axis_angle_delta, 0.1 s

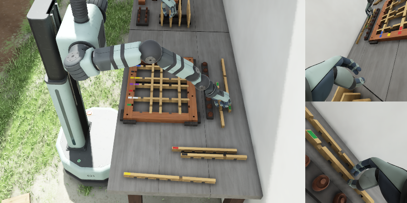R 697 -161 31, 10 1 -99, 99 0 10, 17, tips 12 24 105, 20 54 106, 5 54 106, -9 34 56. L 437 397 151, 0 0 -100, -90 43 0, 17, tips 12 -25 104, 20 -54 105, 6 -54 105, -8 -34 56. Base. Camera 397 -1126 1160, -2 65 -76, 100 4 1

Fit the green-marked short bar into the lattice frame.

right position: -0.1 0.0 -1.3; rotation: -0.44 -0.37 0.82 0.1; gripper: 1.7; thumb: 0.0 0.0 0.0; index: 0.0 0.0 0.0; middle: 0.0 0.0 0.0; ring: 0.0 0.0 0.0
left position: 0.0 0.0 0.0; gripper: 1.7; thumb: 0.0 0.0 0.0; index: 0.0 0.1 0.1; middle: 0.0 0.0 0.0; ring: 0.0 0.0 0.0
base: 0.0 0.0 0.0
